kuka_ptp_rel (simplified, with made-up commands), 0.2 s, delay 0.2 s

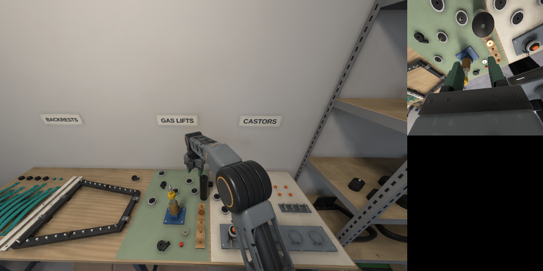R joints -24 35 73 0 72 47, 554 223 260, 1 0 -100, -38 -92 -1, 49. Torso joints 512. Base. Camera 31 168 766, 87 2 -49, 2 -100 0

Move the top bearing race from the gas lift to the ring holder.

PTP_REL {A1 -4.67, A2 -1.29, A3 0.46, A4 -0.03, A5 0.84, A6 4.68}
GRIP(32.8)
